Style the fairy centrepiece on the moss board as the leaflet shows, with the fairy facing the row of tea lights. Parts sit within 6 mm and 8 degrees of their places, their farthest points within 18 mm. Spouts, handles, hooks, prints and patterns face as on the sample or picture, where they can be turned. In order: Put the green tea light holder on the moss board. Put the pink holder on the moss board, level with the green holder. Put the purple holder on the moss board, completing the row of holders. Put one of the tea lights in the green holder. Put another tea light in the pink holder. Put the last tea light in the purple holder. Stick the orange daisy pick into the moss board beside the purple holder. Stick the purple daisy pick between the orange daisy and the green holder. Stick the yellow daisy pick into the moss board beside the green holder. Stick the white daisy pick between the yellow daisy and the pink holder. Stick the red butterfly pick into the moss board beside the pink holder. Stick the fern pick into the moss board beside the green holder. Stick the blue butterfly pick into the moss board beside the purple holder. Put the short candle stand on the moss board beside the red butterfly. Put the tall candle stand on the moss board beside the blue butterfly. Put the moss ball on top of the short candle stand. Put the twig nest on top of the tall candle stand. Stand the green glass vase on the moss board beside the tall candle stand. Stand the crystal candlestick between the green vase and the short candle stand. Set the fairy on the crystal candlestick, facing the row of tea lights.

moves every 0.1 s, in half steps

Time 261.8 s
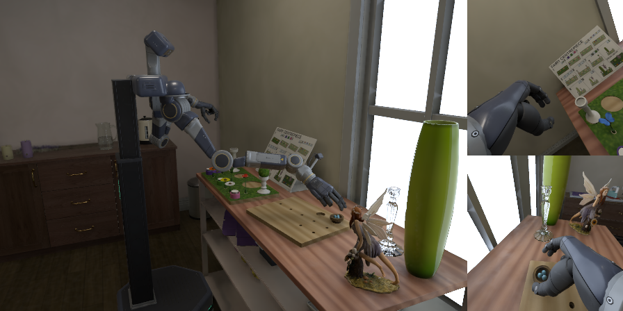C514 R604638569557582508529489405068t515505624i524588626m506588625r490540566l479539560e487596593 L465577758533594509409534476028t515474624i523432625m506431625r490459566l479461559e384603749

R499516496
R497508500
hold
hold
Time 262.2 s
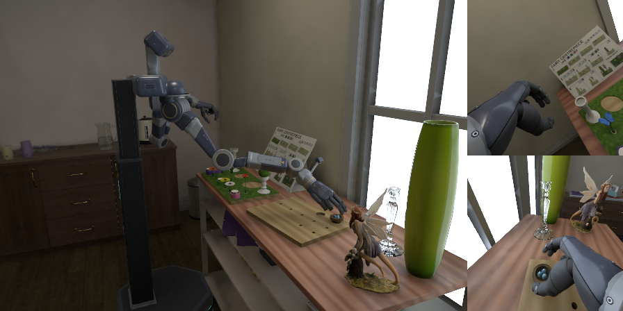C514 R604641568557582507529488405068t515505624i524588626m506588625r490540566l479539560e488595593 L465577758533594509409534476028t515474624i523432625m506431625r490459566l479461559e384603749

hold
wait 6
R497506500
R497516500
R499522498
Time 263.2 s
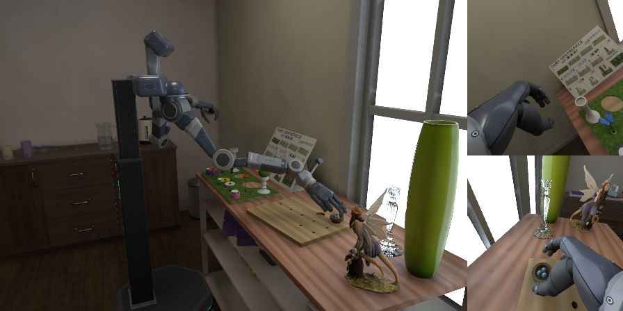C514 R604643568557582507529488405068t515505624i524588626m506588625r490540566l479539560e488595593 L465577758533594509409534476028t515474624i523432625m506431625r490459566l479461559e384603749

R499524498501500502500
R499524498
R497522500
R497518500
